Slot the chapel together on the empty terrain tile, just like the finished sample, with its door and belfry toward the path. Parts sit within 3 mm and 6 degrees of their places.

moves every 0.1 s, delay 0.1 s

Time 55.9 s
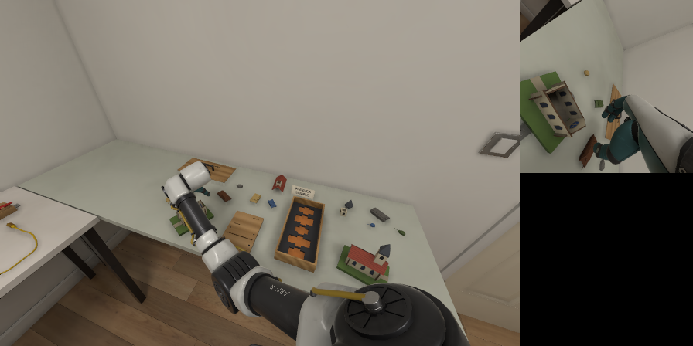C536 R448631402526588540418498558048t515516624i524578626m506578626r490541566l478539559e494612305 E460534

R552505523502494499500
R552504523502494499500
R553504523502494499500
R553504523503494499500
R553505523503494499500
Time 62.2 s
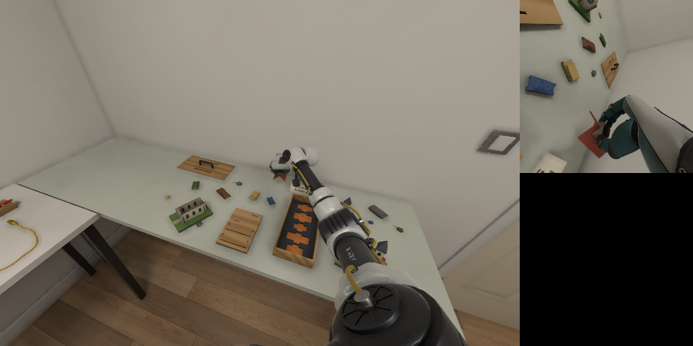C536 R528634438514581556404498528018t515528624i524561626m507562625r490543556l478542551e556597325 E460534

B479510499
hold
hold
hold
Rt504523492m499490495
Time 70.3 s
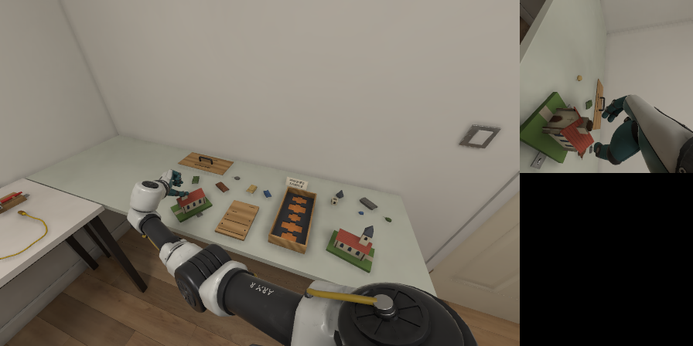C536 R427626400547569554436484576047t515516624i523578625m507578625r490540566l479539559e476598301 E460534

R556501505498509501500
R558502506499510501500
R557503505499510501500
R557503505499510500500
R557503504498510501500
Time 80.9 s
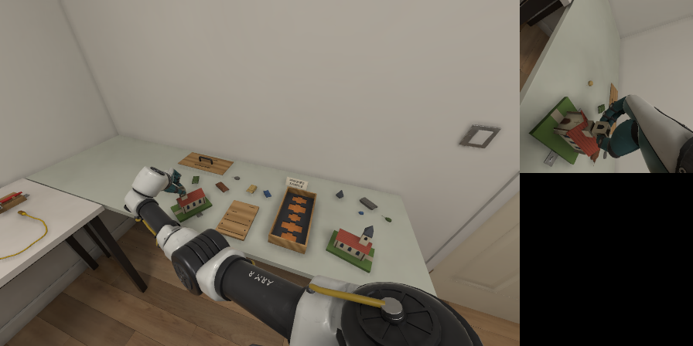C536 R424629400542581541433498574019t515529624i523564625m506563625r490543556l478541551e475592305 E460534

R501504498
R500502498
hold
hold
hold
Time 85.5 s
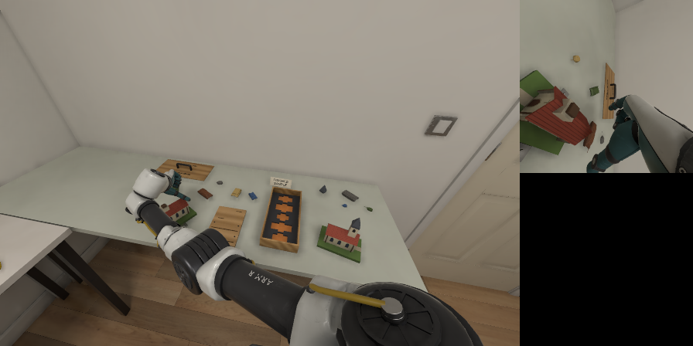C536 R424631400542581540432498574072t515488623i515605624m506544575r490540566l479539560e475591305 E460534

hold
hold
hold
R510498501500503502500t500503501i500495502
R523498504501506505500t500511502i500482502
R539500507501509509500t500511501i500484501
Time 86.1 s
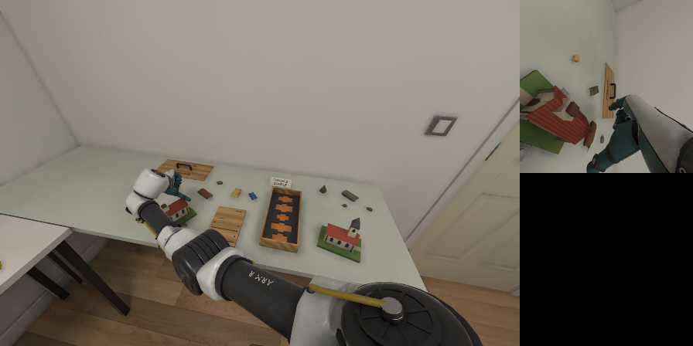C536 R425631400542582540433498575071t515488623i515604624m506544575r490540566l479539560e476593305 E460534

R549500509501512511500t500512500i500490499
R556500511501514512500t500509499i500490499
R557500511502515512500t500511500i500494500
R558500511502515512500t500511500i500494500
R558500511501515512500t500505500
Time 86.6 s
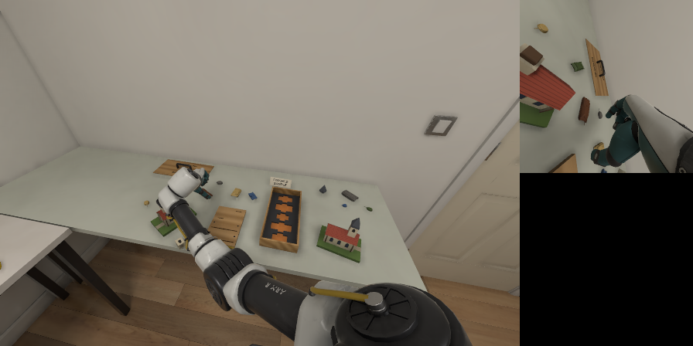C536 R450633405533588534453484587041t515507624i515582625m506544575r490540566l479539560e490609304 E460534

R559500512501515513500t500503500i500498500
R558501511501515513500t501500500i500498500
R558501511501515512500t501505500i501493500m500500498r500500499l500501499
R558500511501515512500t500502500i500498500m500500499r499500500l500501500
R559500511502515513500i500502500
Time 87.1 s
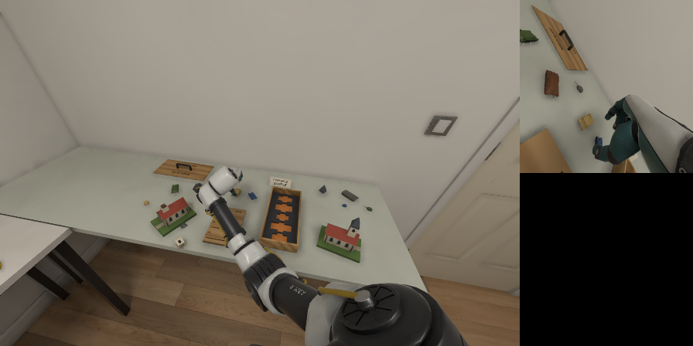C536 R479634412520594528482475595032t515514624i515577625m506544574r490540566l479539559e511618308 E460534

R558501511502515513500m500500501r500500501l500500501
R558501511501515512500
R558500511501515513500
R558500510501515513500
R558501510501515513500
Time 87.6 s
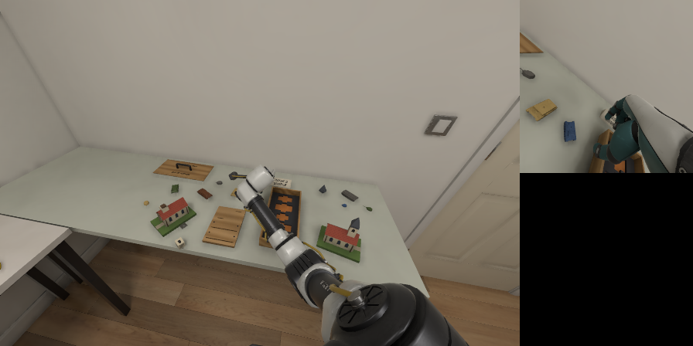C536 R509635418504596527514472595031t515515624i515579625m506544574r490540566l478539560e537619312 E460534

R558500510501515512500
R558500511502515512500
R558500511502515513500
R558501510501515513500
R559501510501515513500
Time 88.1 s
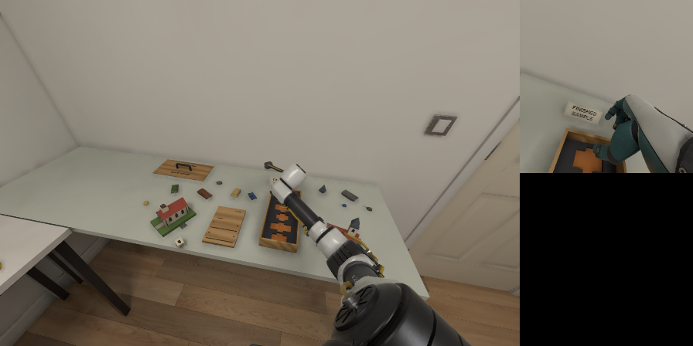C536 R538637424489595530545478586032t515515624i515579625m506544574r490540566l478539560e563610314 E460534

R559501510502515513500
R558501510502514512500
R558501509501515512500
R555502509501514512500
R549503508502513511500
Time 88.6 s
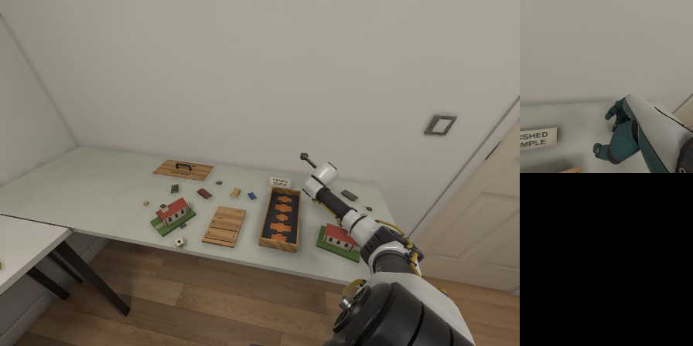C536 R568639431477590536570490571032t515515624i515579625m506544574r490540566l478539560e578597315 E460534

R533508505501509507500
R514512501500504503500
R503511499
R500504499501501500500
R500500498
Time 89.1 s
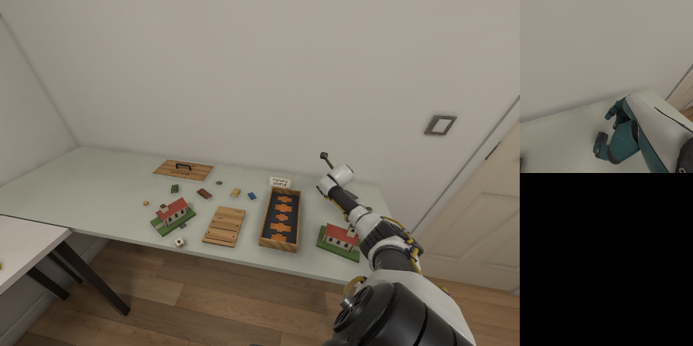C536 R583643434471587541579498561032t515515624i515579625m506544574r490540566l478539560e577596317 E460534

hold
hold
R499498498
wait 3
R500492498t500503500i500498500
R500487498t500508499i500493500m500500498r500500498l501500498
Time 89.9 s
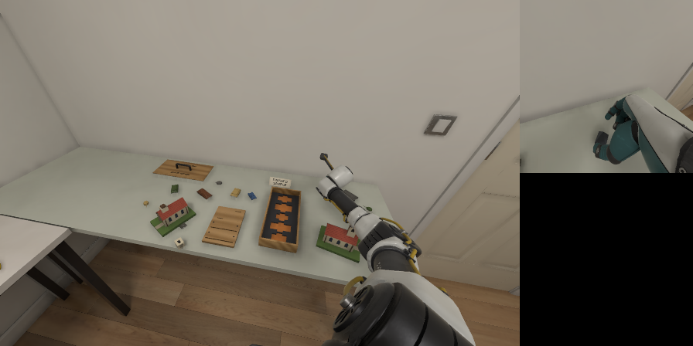C536 R583644434471586542580497560032t515515624i515579625m506544574r490540566l478539560e577597317 E460534

R500483498t500503500i500498500m501500500r500500499l501500500
R499483498t500507499i500494499m500500499r500500499l500500499
R499487498t500497500i500502500m500500501r500500501l500500501
hold
hold
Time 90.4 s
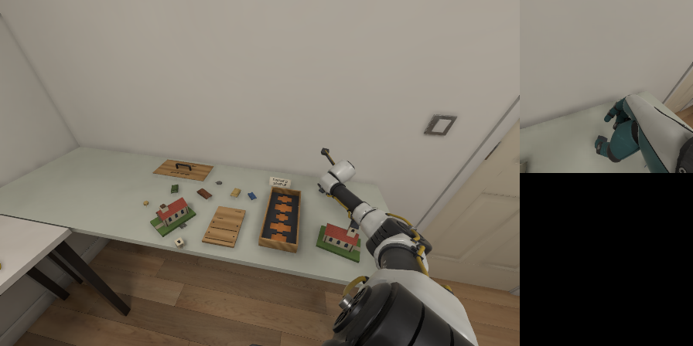C536 R583638434471586542580497560022t515522624i515573625m506544573r490540565l479539559e580593316 E460534

hold
hold
B500504502
B498515508
B495529516
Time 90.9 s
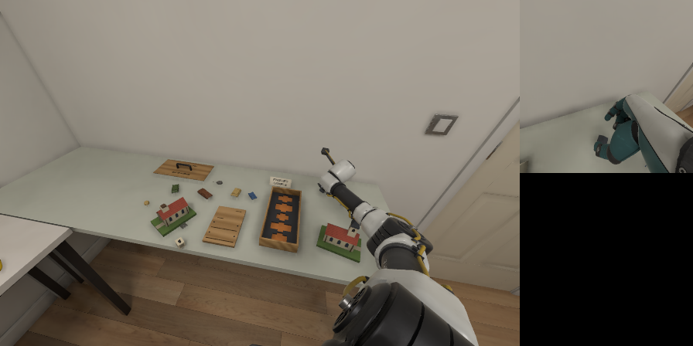C536 R583638433471586541580498560028t515517624i515576625m506544574r490540566l479539560e580593316 E460534

B493543524
B492552529
B491556531
B491554529
B492546525
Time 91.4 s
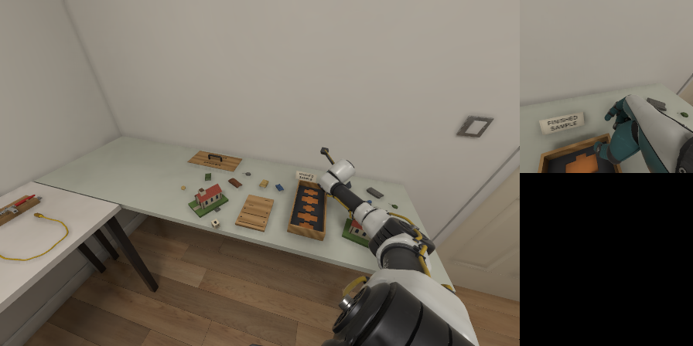C536 R583637434472586542580497560028t515517624i515576625m506544574r490540566l479539560e585592318 E460534

B494534520
B497518511
hold
hold
hold
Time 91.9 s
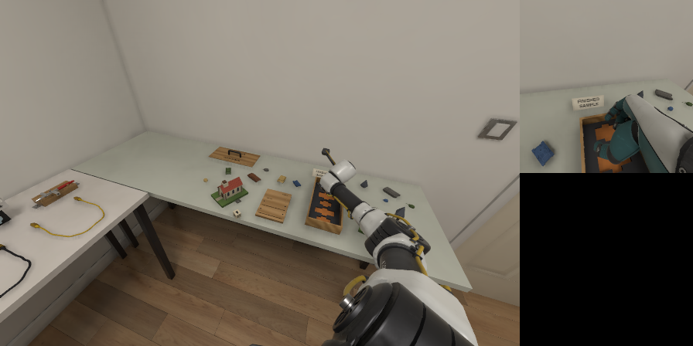C536 R584638434471586542580497560028t515517624i515576625m506544574r490540566l479539560e580593318 E460534

hold
hold
hold
hold
hold
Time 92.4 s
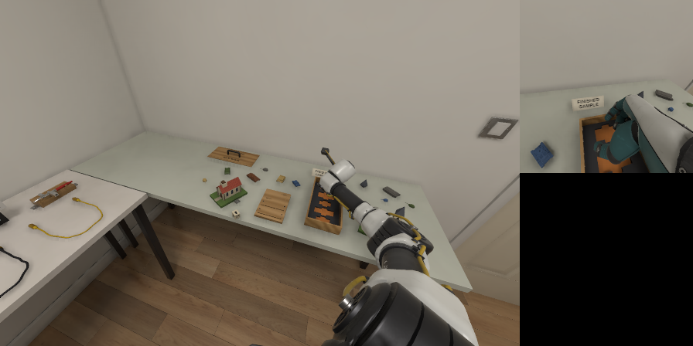C536 R583638434472586542580497560028t515517624i515576625m506544574r490540566l479539560e581593317 E460534

R493495496
R485491492
R471492486
R459497482
R451500479
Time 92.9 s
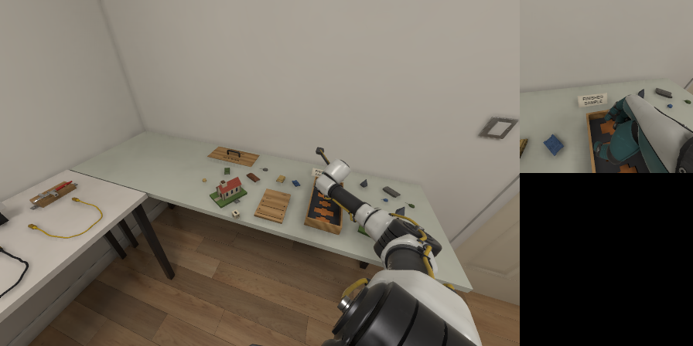C536 R574636430472586542580497560028t515517624i515576625m506544574r490540566l479539560e583592315 E460534

R449501479499501501500
R448501479
R447501479
R448500478
R447501478
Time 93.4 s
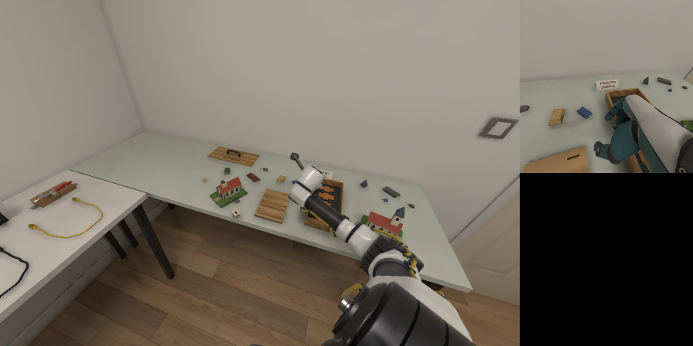C536 R548637420472586541581498559028t515517624i515576625m506544574r490540566l479539560e577603311 E460534

R448501479
R448501479499501501500
R448501479
R448501479
R448501478
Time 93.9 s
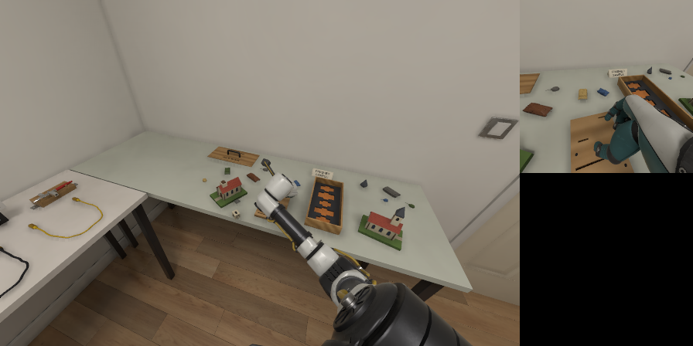C536 R522638409471587541581499558028t515517624i515576625m506544574r490540566l479539560e555619307 E460534

R448501478
R448501478
R449501479500501501500
R449501479
R451502479
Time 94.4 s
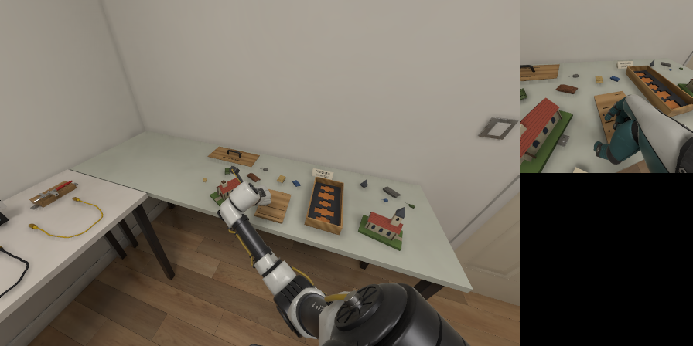C536 R495640398471586541582500558028t515517624i515576625m506544574r490540566l479539560e527627299 E460534

R461510483
R473517488
R487519493
R496515497
R500509499
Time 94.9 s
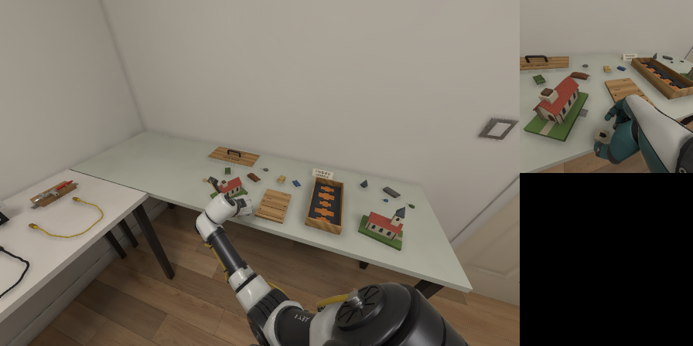C536 R480647392471586541582500558028t515517624i515576625m506544574r490540566l479539560e512628291 E460534

R500505499
hold
R499499499
hold
hold
hold
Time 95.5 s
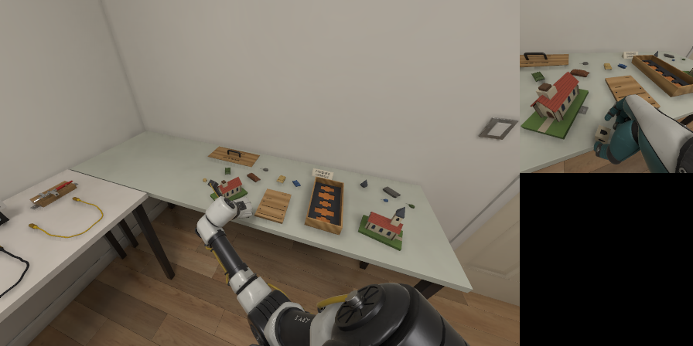C536 R480649392471586541582500558028t515517624i515576625m506544574r490540566l479539560e512628290 E460534

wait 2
R501503498
R501507498499500500500
R501509498
R501507499
R501507498
R500505498
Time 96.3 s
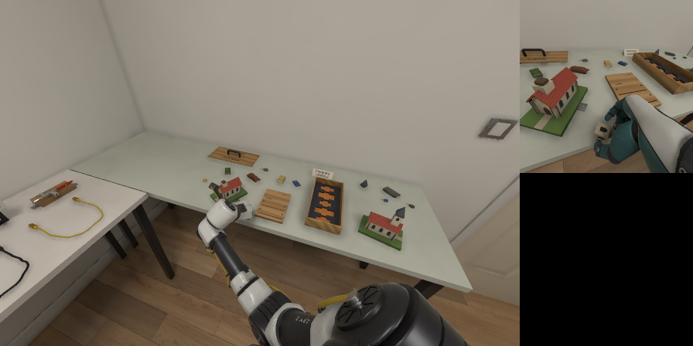C536 R480653392471587540582501558028t515517624i515576625m506544574r490540566l479539560e513629290 E460534

R499503498
hold
R500499499
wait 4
R500498500
hold
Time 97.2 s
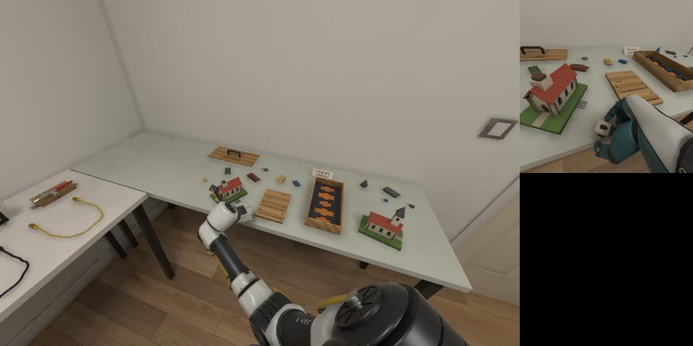C536 R480655392471587540582501558028t515517624i515576625m506544574r490540566l479539560e513629289 E460534

hold
hold
Rt500505500i500496500
hold
Ri500496500
Rt500504500i500496500
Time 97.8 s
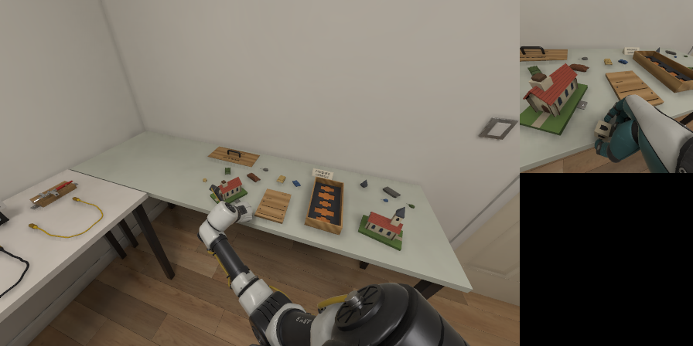C536 R480655392471587540582501558021t515522624i515573625m506544574r490540566l479539560e513629290 E460534

Ri500496500
Rt500503500i500496500
Rt500503500i500496500
Rt500503500i500496500
Rt500503500i500496500
Rt500503500i500496500
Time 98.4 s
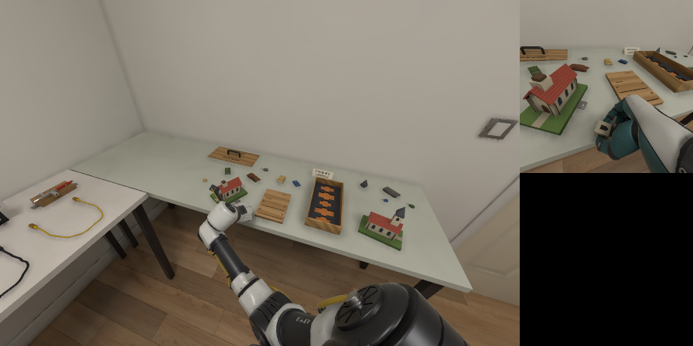C536 R480655392471587540582501558014t515526624i515567625m506544574r490540566l479539560e513629290 E460534

Rt500503500i500496500
Rt499500500i500499500
Rt500505499i500495499m500500499r500500499l500500499
Rt500510498i501490497m500500497r500500497l500500497
Rt501512497i502488496l501500497
Rm500500497r500500497
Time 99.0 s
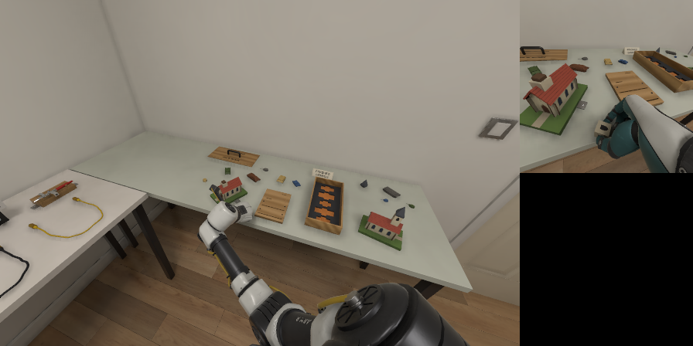C536 R480655392471587540582501558010t515529624i515564625m506544573r490540565l479539559e513629290 E460534

Rt501513496i502488496m500500497r500500497l501501498
Rm500500497l500500498
Rt501513497m500500497r500500497l500500498
Rm500500497r500500497l500500498
hold
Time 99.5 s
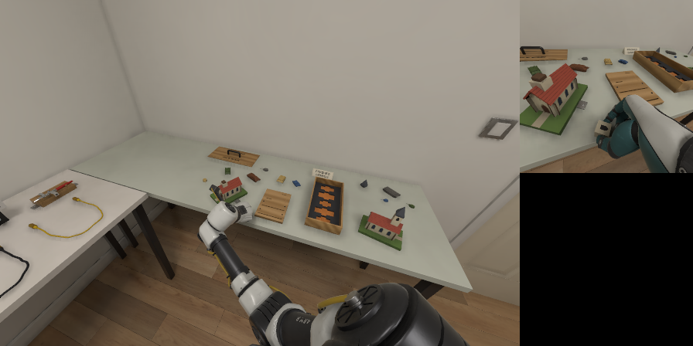C536 R480655392471587540582501558009t515529624i516563625m507544568r490540560l479540555e513629290 E460534

Rm500500497r500501498l500501498
R500495499
R500491499
R500489499m500501498r499501499l500501499
R500489498
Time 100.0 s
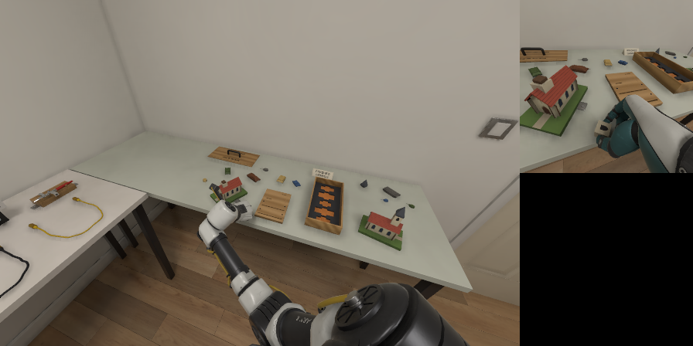C536 R480653392471587540582501558009t515529624i516563625m507544564r490541558l479541552e513629290 E460534

R500490499
R499492499r500501499l500500499
R499494499
R500495499
R500496499
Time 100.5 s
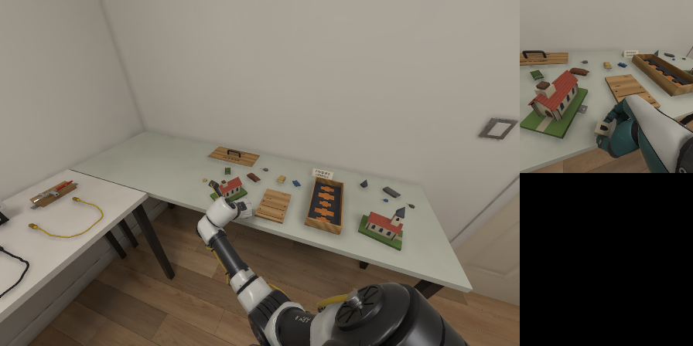C536 R480650392471587540582501558010t515529624i516563625m507545563r490542556l478542551e513628290 E460534

hold
hold
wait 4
R500488498
R500477499500500499500
R498468501500498496500
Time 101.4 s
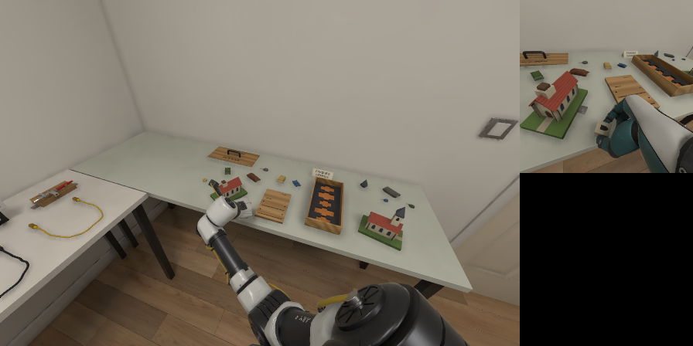C536 R480649392471587540582501558010t515529624i516563625m507545563r490542556l478542551e513628290 E460534

R497466503500495493500
R495472506499492490500
R494481507498490487500t502513496i501488497r500501500
R493487508498489485500
R493491508498489485500
